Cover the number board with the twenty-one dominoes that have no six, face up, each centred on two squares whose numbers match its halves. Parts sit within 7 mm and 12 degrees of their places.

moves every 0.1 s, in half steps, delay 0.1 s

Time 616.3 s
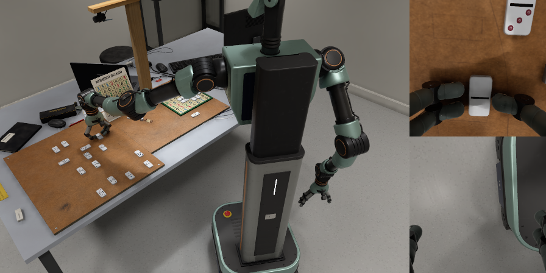C541 R634841511500600500400500494126t500425646i512574647m488574647e635712476 L361764561500600500427500432025t500522629i512479630m488480631e424687515

Li500505500m500505500
Lt500497500i500505500m500505500
Lt500502500i500501500m500501500
Lt500500498i500501499m500501499
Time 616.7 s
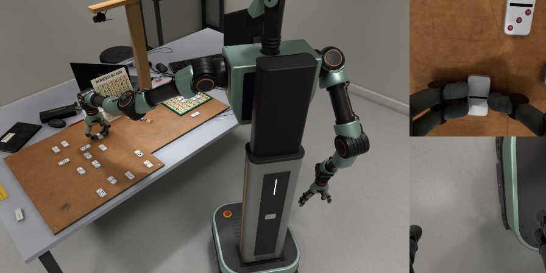C541 R634841511500600500400500494126t500425646i512574647m488574647e635712476 L361764561500600500427500432018t500519630i512484631m488484631e424687515

Lt500498497m500502498
Lt500498499i500501499
L502492498t500497499i500503499m500503499
L502486498
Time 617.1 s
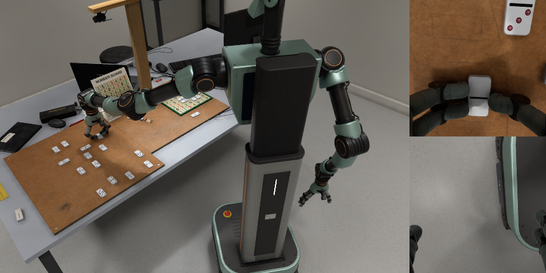C541 R634841511500600500400500494126t500425646i512574647m488574647e635712476 L361764561500600500427500432018t500519629i512484630m488484630e424687515

L510478505
L523470515
L543468527
L566472540
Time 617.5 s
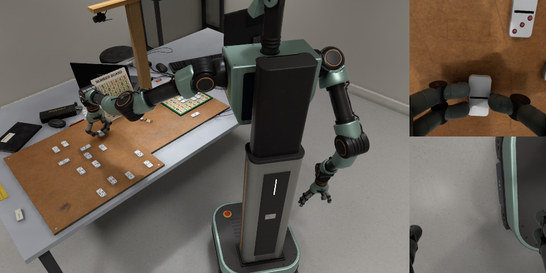C541 R634841511500600500400500494126t500425646i512574647m488574647e635712476 L366759564499600500427499432018t500519629i512484630m488484630e423685510

L581480549
L589488553498500500500
L591492555
L595496558500500500500
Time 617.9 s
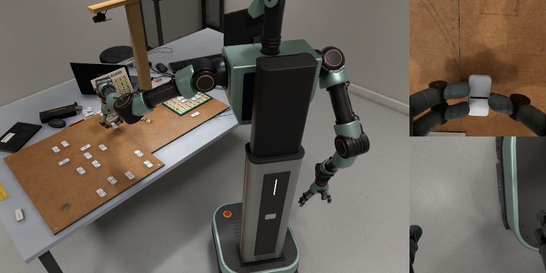C541 R634841511500600500400500494126t500425646i512574647m488574647e635712476 L384756575499600499427498432018t500519629i512484630m488484630e424687507

L593498558
L595498560500500500500
L593498558
L593498558498500500500
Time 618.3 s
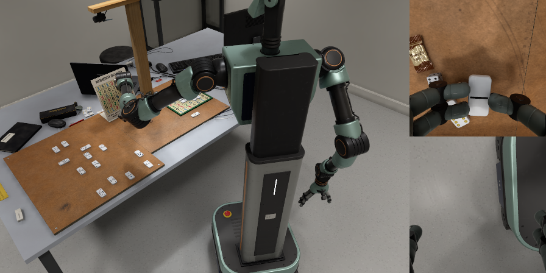C541 R634841511500600500400500494126t500425646i512574647m488574647e635712476 L404756588498600499427498432018t500519629i512484630m488484630e430698513

L593498558498500502500
L593498558
L595498558
L593498558
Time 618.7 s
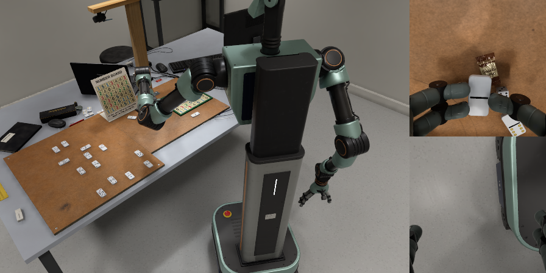C541 R634841511500600500400500494126t500425646i512574647m488574647e635712476 L424756600497600498427497432018t500519629i512484630m488484630e444710525

L593498556498500502500
L593498556
L591498555
L593500558
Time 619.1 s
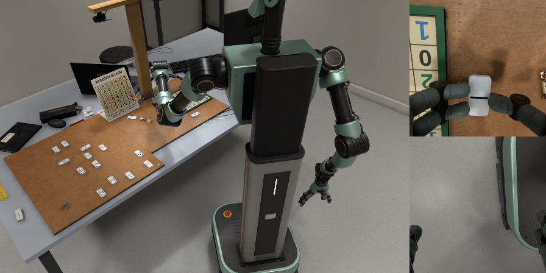C541 R634841511500600500400500494126t500425646i512574647m488574647e635712476 L444756613497600497427495432018t500519629i512484630m488484630e461717539

L593498558500500502500
L593498556
L593498556498500502500
L593498558
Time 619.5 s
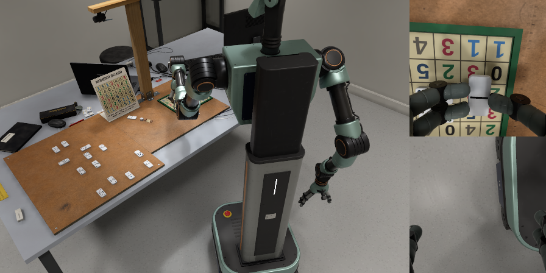C541 R634841511500600500400500494126t500425646i512574647m488574647e635712476 L464756625495600496427494432018t500519629i512484630m488484630e480717552

L593498558
L591498555
L589498553500500502500
L581498549
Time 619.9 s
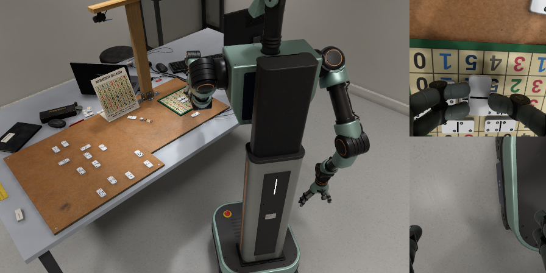C541 R634841511500600500400500494126t500425646i512574647m488574647e635712476 L484756638495600495427492432018t500519629i512484630m488484630e495711563

L570498542
L548498529
L527498516
L510498505
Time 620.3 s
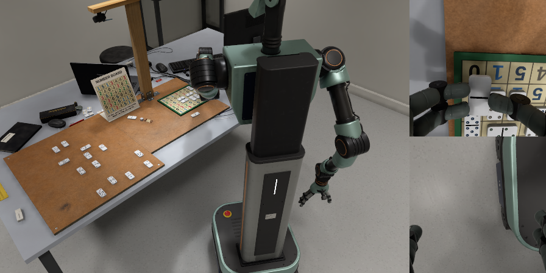C541 R634841511500600500400500494126t500425646i512574647m488574647e635712476 L495756645494600494427492432018t500519629i512484630m488484630e501704569

hold
hold
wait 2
L496498496
hold
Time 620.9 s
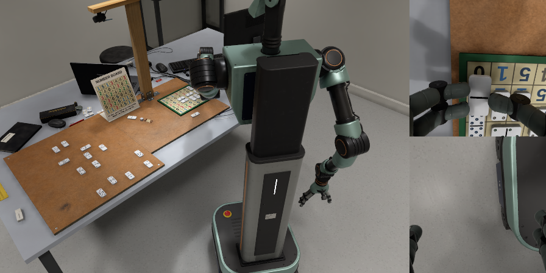C541 R634841511500600500400500494126t500425646i512574647m488574647e635712476 L495756645494600495427492432018t500519629i512484630m488484630e501704569

hold
hold
L500512498
L500524498500502500500
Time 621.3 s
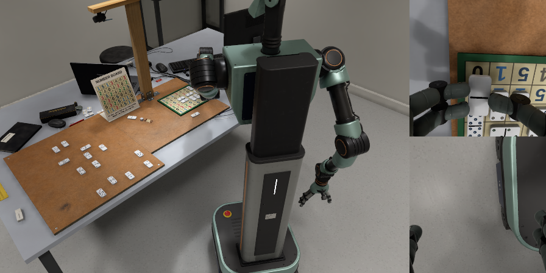C541 R634841511500600500400500494126t500425646i512574647m488574647e635712476 L495756645494600495427492432018t500519629i512484630m488484630e501705569

L500528498
L500522498500500500500
L500514498
hold
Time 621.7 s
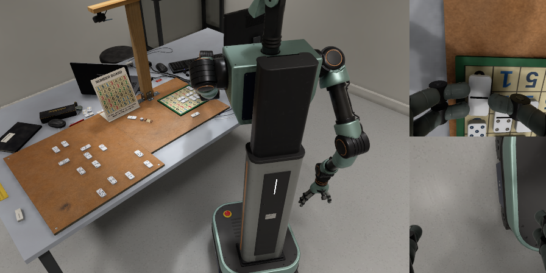C541 R634841511500600500400500494126t500425646i512574647m488574647e635712476 L495762645494600494427492432018t500519629i512484630m488484630e501705568

hold
Li500502500
L498496498t500499500i500501500m500501500
Lt500501500i500499500m500499500
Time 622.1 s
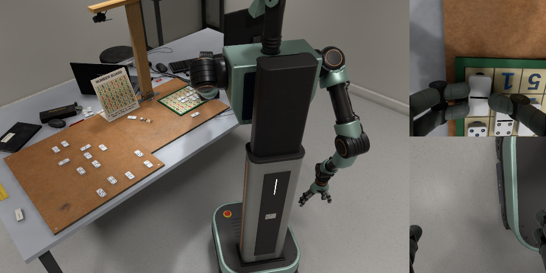C541 R634841511500600500400500494126t500425646i512574647m488574647e635712476 L495762645494600495427492432018t500519629i512484631m488484631e501705568

L500494498t500503500i500498500m500498500
L500488498t500504500i500496500m500496500
L498482498i500495500m500495500
L485480489t500501500
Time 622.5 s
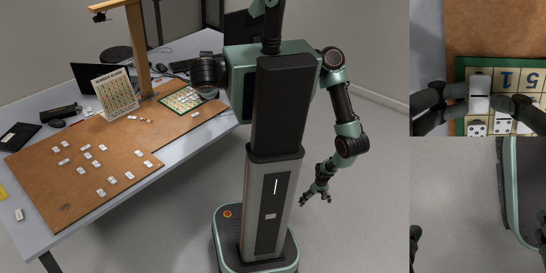C541 R634841511500600500400500494126t500425646i512574647m488574647e635712476 L495760645494600495427492432024t500522630i512482631m488482631e501705568

L469480478
L448482465
L430486456500498498500
L419492449
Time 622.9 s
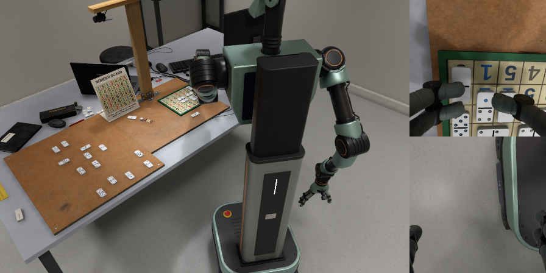C541 R634841511500600500400500494126t500425646i512574647m488574647e635712476 L487757639494600495427492432027t500523629i512479631m488479631e495711563

L413494445502498500500
L413496443502498500500
L411498443500498498500
L411500443500498498500
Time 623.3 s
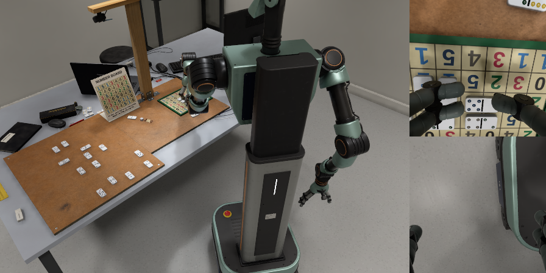C541 R634841511500600500400500494126t500425646i512574647m488574647e635712476 L468756628495600496428494431027t500523629i512479631m488479631e481717553

L413500445
L411498443500498500500
L411496443500498498500
L413498443500498498500
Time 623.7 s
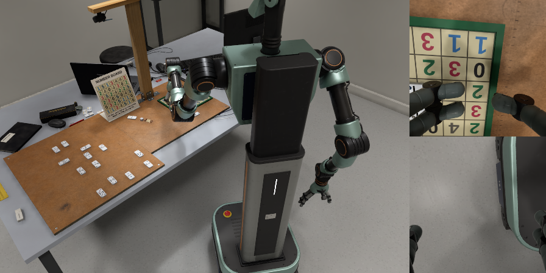C541 R634841511500600500400500494126t500425646i512574647m488574647e635712476 L449756616496600497429495430027t500523629i512479631m488479631e464718541

L413500445502498498500
L413498445
L413498445500498500500
L411498443500496500500
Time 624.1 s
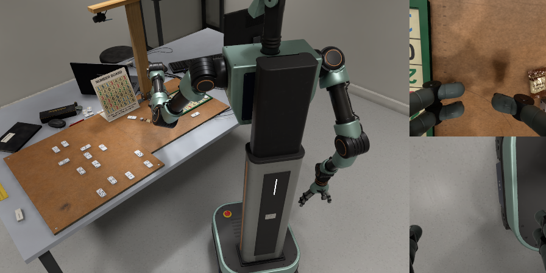C541 R634841511500600500400500494126t500425646i512574647m488574647e635712476 L430756604497600498429496429027t500523629i512479631m488479631e447712528

L411498443502496498500
L413496443
L415498445
L415498445502498500500
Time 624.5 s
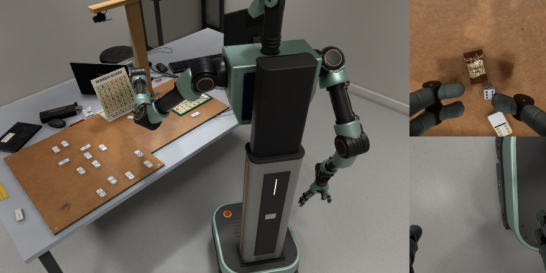C541 R634841511500600500400500494126t500425646i512574647m488574647e635712476 L410756591498600498431498428027t500523629i512479631m488479631e433700515

L415498445502498498500
L413496445
L413496445502498500500
L421498449
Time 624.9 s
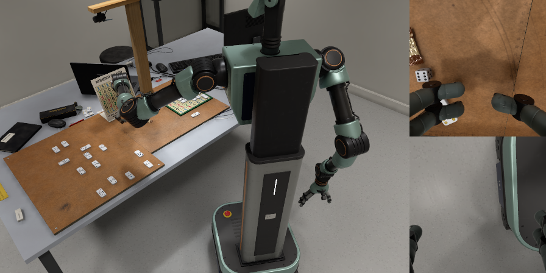C541 R634841511500600500400500494126t500425646i512574647m488574647e635712476 L391756579500600499432499427027t500523629i512479631m488479631e425688508

L429498454500498500500
L446498465
L463498476
L485498487500500500500
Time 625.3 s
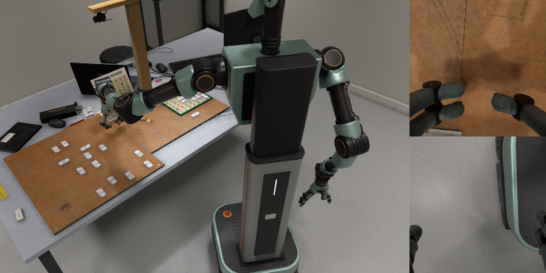C541 R634841511500600500400500494126t500425646i512574647m488574647e635712476 L377756571500600500433500426027t500523629i512479631m488479631e423684507

L498496496
hold
hold
hold
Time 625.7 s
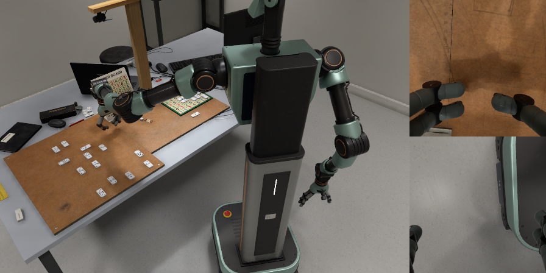C541 R634841511500600500400500494126t500425646i512574647m488574647e635712476 L376756570500600500433500426027t500523629i512479631m488479631e422684507

hold
hold
L504496502
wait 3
L502498500 B499502500
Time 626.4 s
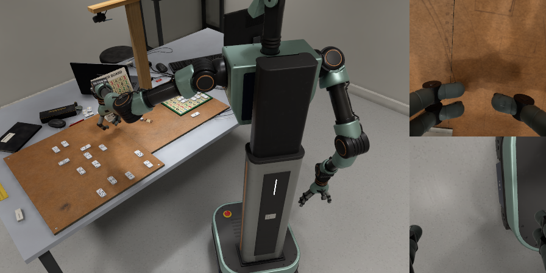C541 R634841511500600500400500494126t500425646i512574647m488574647e635712476 L376756570500600500433500426027t500523629i512479631m488479631e422684507

B495510498
B490521496
B485532494
B481541492
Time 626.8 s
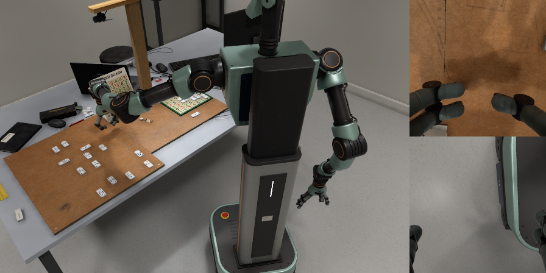C541 R627842506499600500400499495126t500425646i512574647m488574647e627712470 L370755567500600500432499427027t500523629i512479631m488479631e415684503

B477549491
B475555490
B473557489
B473558489
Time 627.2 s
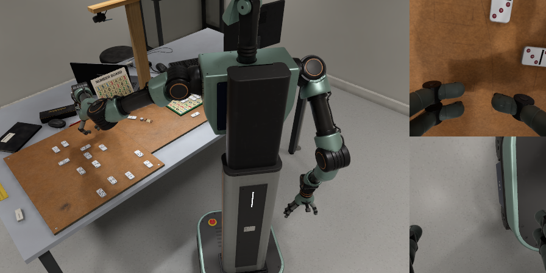C541 R606841490500600500400500498126t500425646i512574647m488574647e605712455 L351756559500600500430500429027t500523629i512479631m488479631e394684494

B473557489
B475555489
B477549490
B481541492
